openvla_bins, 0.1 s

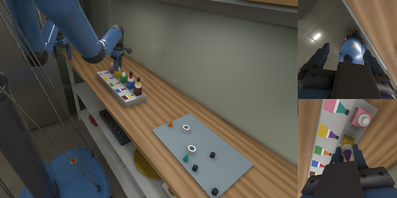R -203 -206 1039, -10 81 58, 30 -53 80, 33. L -580 -287 1073, -10 79 61, 98 19 -9, 94. Base. Camera 555, 10 -81 -57

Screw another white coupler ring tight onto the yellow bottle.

128 128 128 124 162 152 72 128 128 128 128 128 128 255 128 128 128
